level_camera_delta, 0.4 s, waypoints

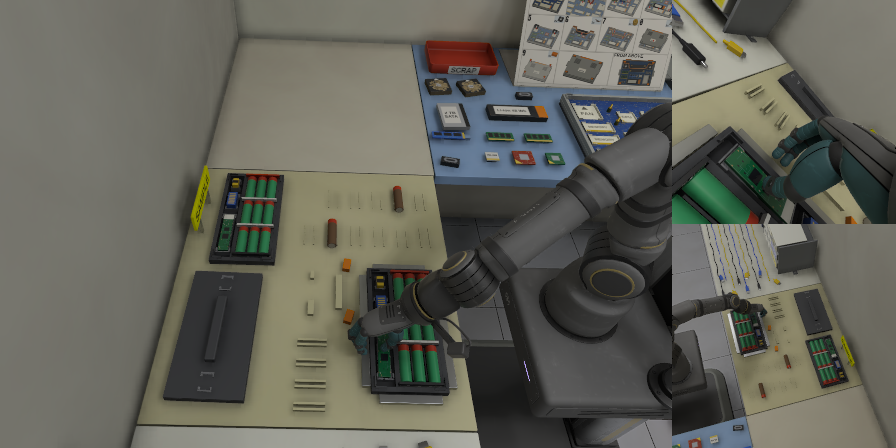R 89 729 354, -4 100 0, -100 -4 0, 21, tips 13 22 104, 20 56 106, 5 57 105. Base. Camera 1558, 3 76 64, 100 -4 0

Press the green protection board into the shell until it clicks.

R502511502501501501506t507494501i500500500m500500500 B500500500
